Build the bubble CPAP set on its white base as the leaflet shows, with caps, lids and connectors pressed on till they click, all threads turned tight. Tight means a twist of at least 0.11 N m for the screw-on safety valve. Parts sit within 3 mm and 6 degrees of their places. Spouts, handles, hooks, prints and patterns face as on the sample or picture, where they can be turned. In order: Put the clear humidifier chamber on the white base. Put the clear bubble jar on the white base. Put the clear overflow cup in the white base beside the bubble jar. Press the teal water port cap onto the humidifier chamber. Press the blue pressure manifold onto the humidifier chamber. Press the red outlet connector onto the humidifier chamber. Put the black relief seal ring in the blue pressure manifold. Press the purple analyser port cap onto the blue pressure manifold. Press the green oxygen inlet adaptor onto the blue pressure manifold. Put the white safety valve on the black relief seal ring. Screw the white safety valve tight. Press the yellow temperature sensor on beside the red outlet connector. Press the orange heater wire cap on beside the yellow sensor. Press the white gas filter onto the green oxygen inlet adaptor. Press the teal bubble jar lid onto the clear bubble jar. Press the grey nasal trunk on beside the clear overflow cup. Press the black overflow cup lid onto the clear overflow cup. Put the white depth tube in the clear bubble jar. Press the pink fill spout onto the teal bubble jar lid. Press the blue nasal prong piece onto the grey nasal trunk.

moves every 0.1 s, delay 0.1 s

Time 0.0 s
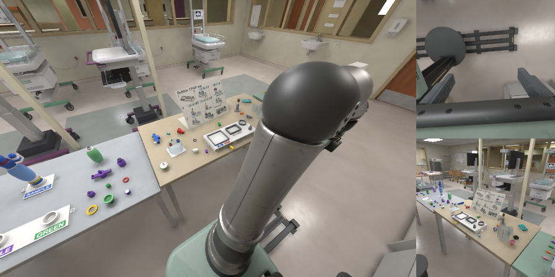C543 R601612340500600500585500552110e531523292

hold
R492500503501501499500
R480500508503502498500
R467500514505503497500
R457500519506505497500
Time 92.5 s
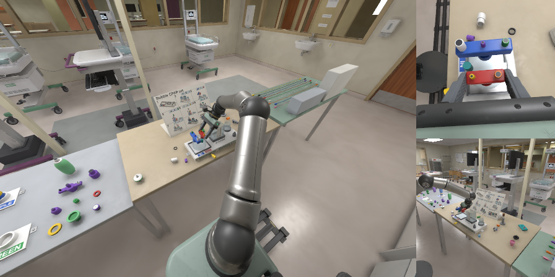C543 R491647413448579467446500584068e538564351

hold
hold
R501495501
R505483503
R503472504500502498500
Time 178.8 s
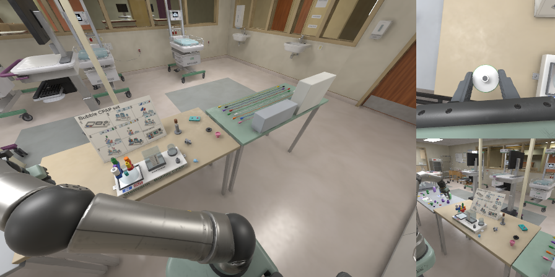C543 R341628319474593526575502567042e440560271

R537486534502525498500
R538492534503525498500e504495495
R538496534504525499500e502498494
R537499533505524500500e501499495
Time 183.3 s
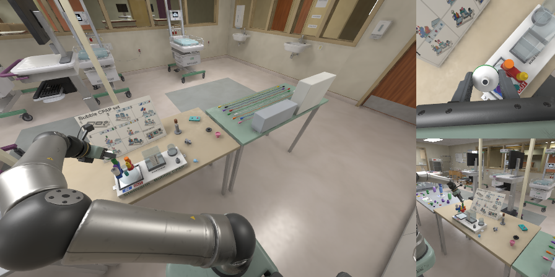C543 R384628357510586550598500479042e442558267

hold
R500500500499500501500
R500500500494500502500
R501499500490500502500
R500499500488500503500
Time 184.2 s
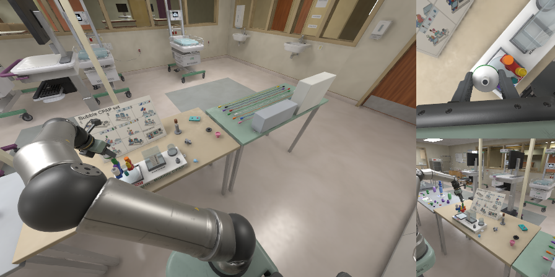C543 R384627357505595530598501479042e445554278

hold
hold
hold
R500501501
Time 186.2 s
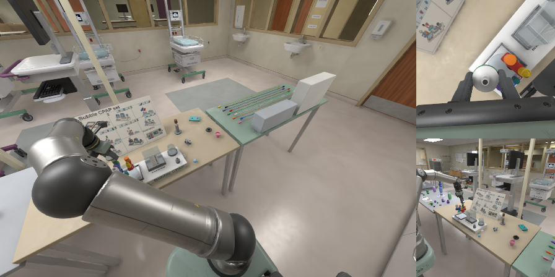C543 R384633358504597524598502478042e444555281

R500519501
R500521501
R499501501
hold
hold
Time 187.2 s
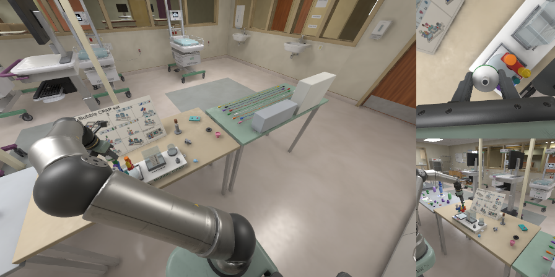C543 R384632357505597524598501478042e444555282

hold
hold
R500500500500500500511
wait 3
R500496500
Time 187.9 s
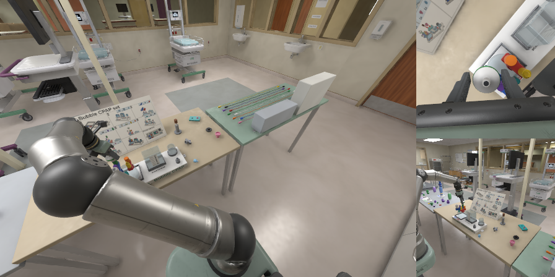C543 R384632357505597524598501478053e444555281

R500485498
R502476500501497500500
R508476510502491498500
R515482521503485495540
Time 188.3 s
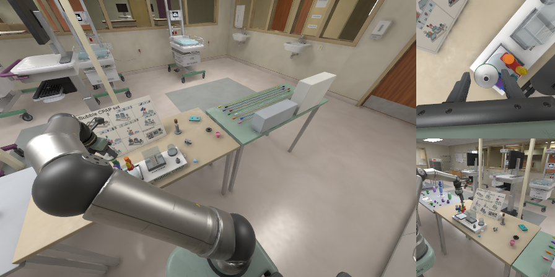C543 R384626357504597525598501480053e446553281

R521491531504479493540
R523497535505476492540
R524499537505475492516
R524499537505475491500
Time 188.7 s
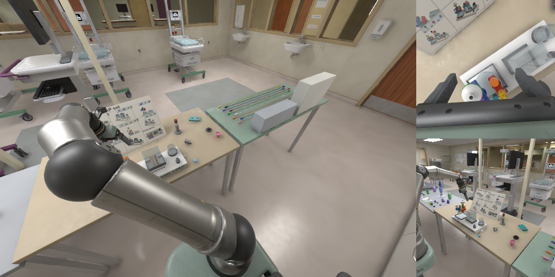C543 R392621370505595532599492510102e450549286

R525499538505476490500
R524500538505476489500
R524500537506476489500
R524499537506477489500e507499514
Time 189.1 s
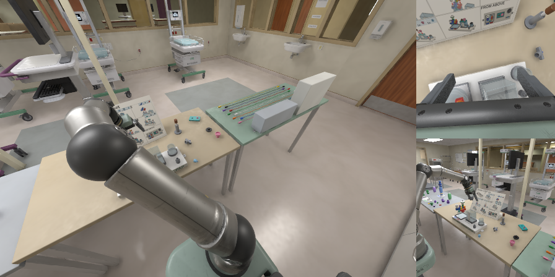C543 R403621387505591540586475545108e455547293

R524500537505477488500e506500515
R524501538505477487500
R525502537505477487500
R524504537505478486500
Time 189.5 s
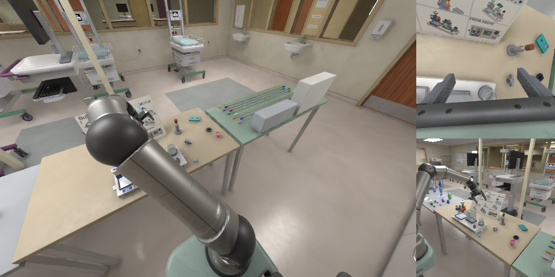C543 R414621403505587550559457569108e458546301

R524506537505478485500
R524508537505478485500
R525510537505479485500
R524511537505479484500
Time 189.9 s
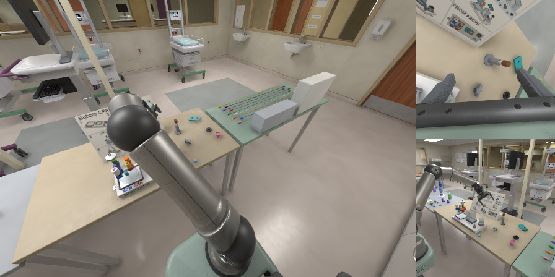C543 R425624420506582558521443579108e462547310

R524513537505479484500
R524514537505480483500
R524516537505481483500
R524517537505481482500
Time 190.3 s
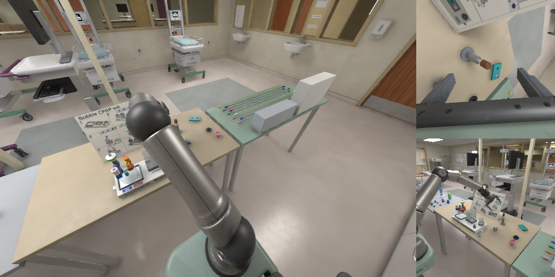C543 R435629434506576564486437576108e465551321

R525518537505481482500
R524520537505482482500
R524522537505482481500
R524522536505482480500
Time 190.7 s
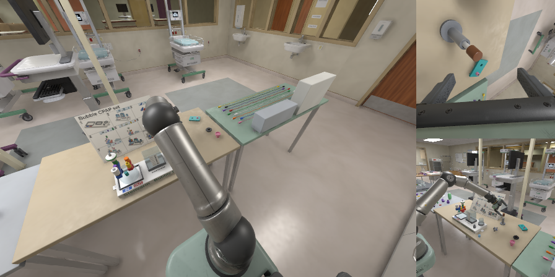C543 R447638453507569572443443559108e467559332

R524523536505483480500
R523524536506484480500
R524526537506484479500
R524526536505485479500
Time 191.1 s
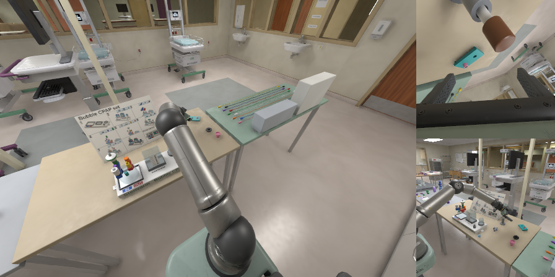C543 R458648470507561579415462536108e469572344

R524526536505486480500
R521525533505487481500
R517521526504490484500
R512514519503494488500
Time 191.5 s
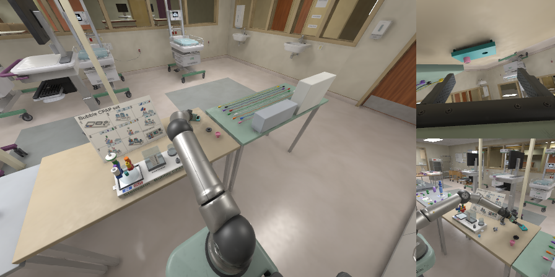C543 R468660485507553585401490514108e473590354

R505506509
R502502502500499499500
R499499500
hold
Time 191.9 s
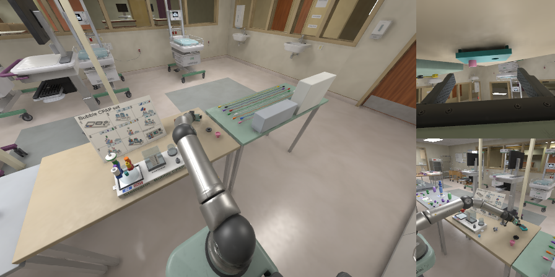C543 R471664490507550586400501508108e476597358

hold
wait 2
R501499500
R501499501
hold
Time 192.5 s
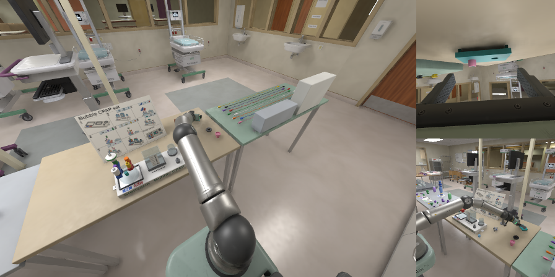C543 R471664490507550586400500508108e476597358

hold
hold
R500504502501500500500
R501508504
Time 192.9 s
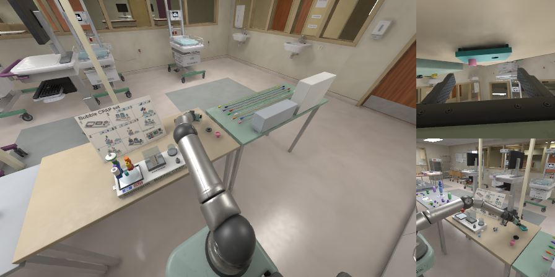C543 R472664491507550586400500508108e476597358

R500512506
R501513508
R501512507
R500509505
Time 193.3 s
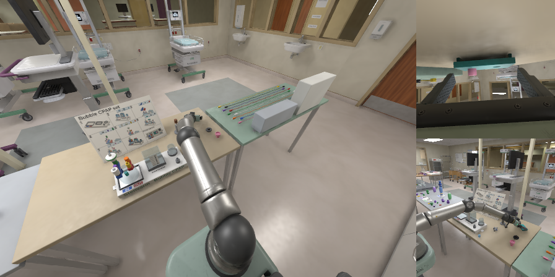C543 R472668493507550586400500508108e478603360

R500505503
R500504502
hold
hold
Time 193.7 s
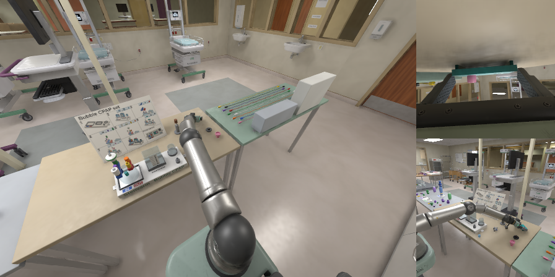C543 R472671495507550586400500508108e481607362

R500500500500500500460
R500500500500500500460
R500500500500500500460
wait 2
R500500500500500500460
R500500500500500500490
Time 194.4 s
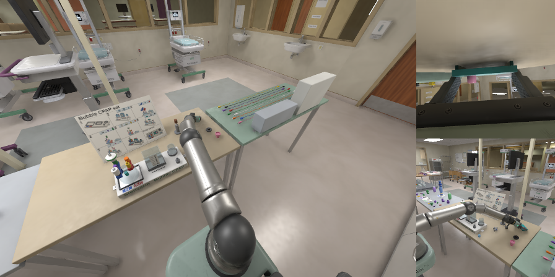C543 R472671495507550586400500508089e481607362

R500500500500500500490
R500500500500500500490
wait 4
R499488495500501502500
R498476490500503506500
R494473484501506514500
R493478481501510522500
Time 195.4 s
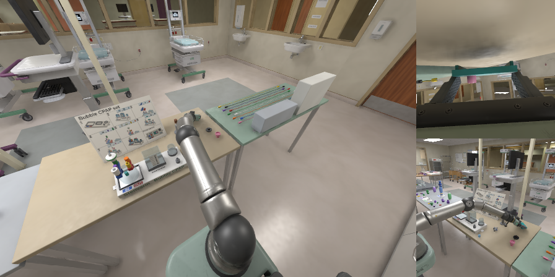C543 R471664492506550587401493511088e478601360

R492479480500512525500
R492480480499513526500
R492481480499513526500
R491481480500513525500
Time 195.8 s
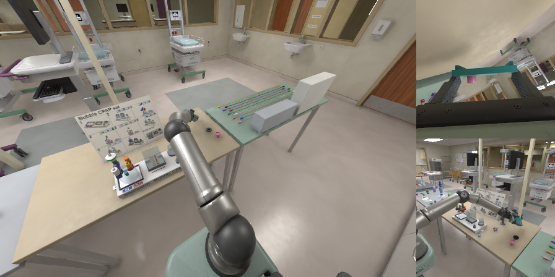C543 R468656484503551586412460526088e470587352

R492481480500513525500
R491482481499512526500
R492482481498512526500
R492482480498513525500
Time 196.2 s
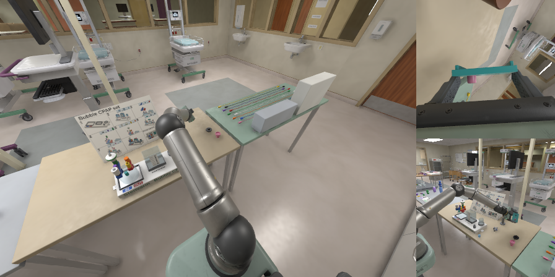C543 R464647474498552586446428543088e467576345

R491482480498513525500
R491482481498513525500
R492483481498513525500
R492485481497513525500
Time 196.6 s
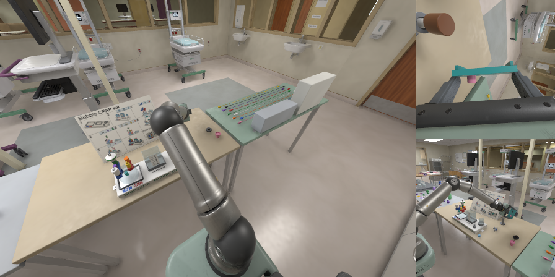C543 R460639465495553585487415552088e468564338

R492486481497513525500
R492487480497513525500
R491488480497513525500
R492488481497513525500
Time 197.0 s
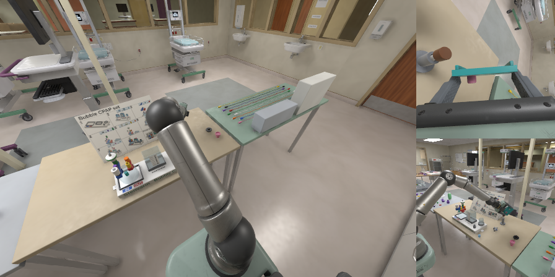C543 R457633457491554584526420554088e470555331

R491489481496512525500
R491490481496513525500
R492491481496513525500
R492492480495513525500
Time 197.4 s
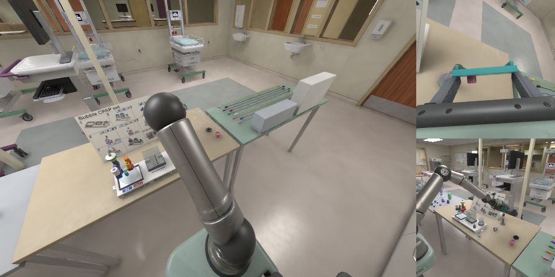C543 R452628447487554583568444547088e473548325

R493492481495513525500e515485490
R491492481495513525500
R492493481494513525500
R492495481495512523500
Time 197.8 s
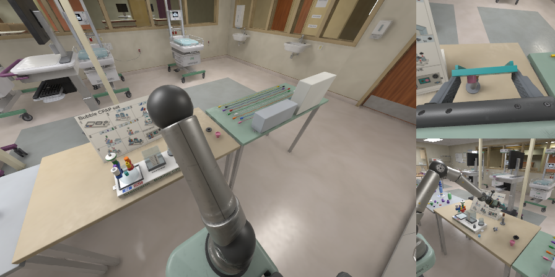C543 R449624439482554582592480533088e479541320

R496497489497507514500
hold
hold
R496498492497506510500
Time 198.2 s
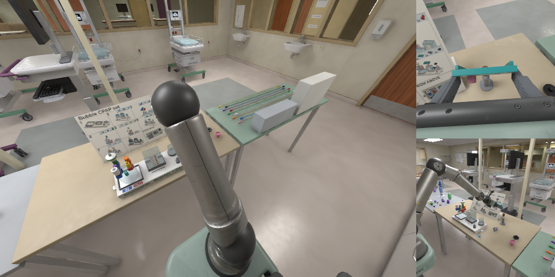C543 R447623435480554582597497525088e483538317

R493496483494512521500
R491495479494513524500
R492497481494513524500
R492498481493513525500
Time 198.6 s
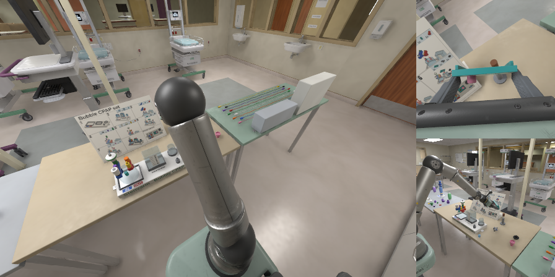C543 R444622428477554581596528508088e486535315

R492497480492513525500
R492497480492513524500
R491499480492513524500
R491499481492513524500
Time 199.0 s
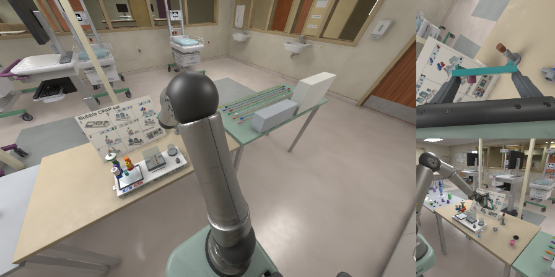C543 R440621419473554580577561484088e492532312

R492499481492513524500
R492500480491513524500
R491500480491513524500
R491501481491513524500
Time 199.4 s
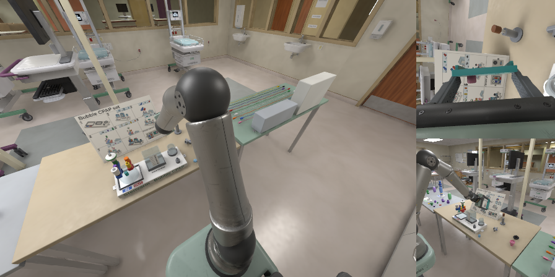C543 R437621410469554578545581462088e497530311

R492501481491513524500
R492500481490513523500
R491501480490512523500
R492503480490512524500
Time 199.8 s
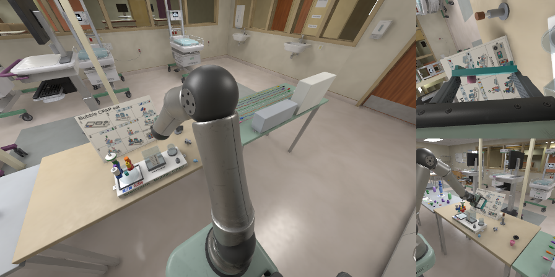C543 R433621401465553577504583445088e501529309

R492503480489513524500
R491503480489513523500
R491504481489513523500
R492505481489513523500
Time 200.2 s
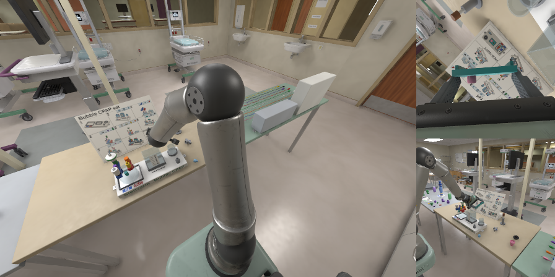C543 R429622392461552576464567435088e503528309

R492505480489512523500
R492507480488512523500
R492510481488512523500
R492513481488512523500
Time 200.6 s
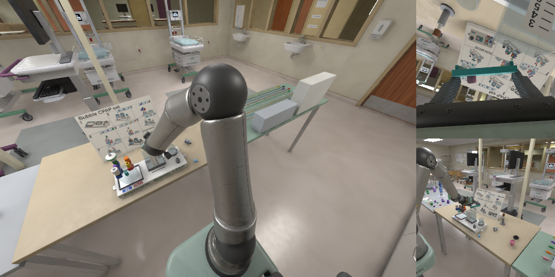C543 R426624384458551575436541435088e504528310

R492515482488512521500
R493517485490510517500
R495518489493507513500
R498511494496503507500
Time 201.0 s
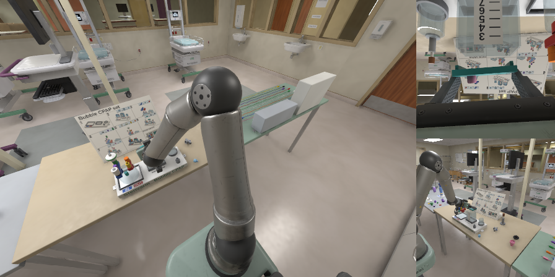C543 R422632376455550574416505445088e504531316

hold
R500500500500500500500
hold
hold
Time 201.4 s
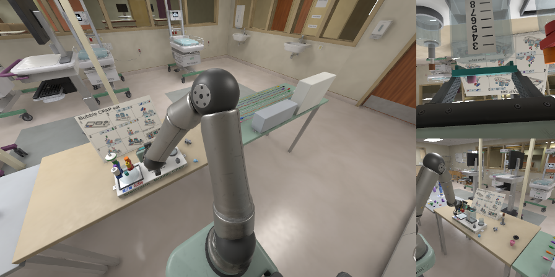C543 R422634375454550573415500447088e503533320

R500501501
R500502502501500500500
R500504501
R500505500
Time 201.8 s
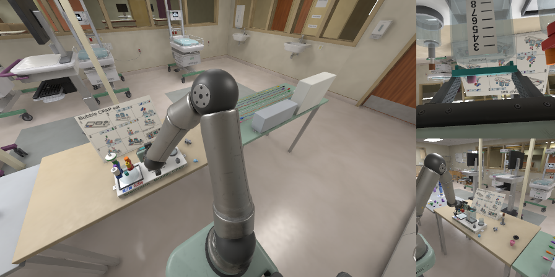C543 R422635376454549574415500447088e503534321

R500505500
R500506500
R500506500
R500506500
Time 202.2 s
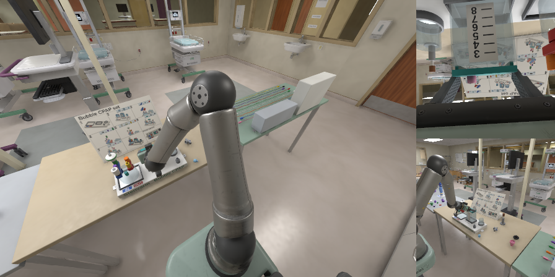C543 R422637376454549574415500447088e502535323

R500505500
R500507500
R500509500
R500511500
